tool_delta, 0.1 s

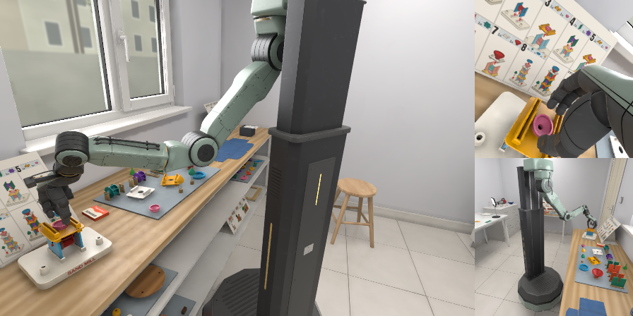R -510 442 653, 0 100 1, -83 -1 55, 47, tips 20 22 149, 31 88 150, 8 88 150, -13 50 72. Base. Camera 595, 1 35 94, 100 -4 0

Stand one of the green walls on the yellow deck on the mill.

R477510491500500501502t500499500i500501500m500502500r500499506 B500500500
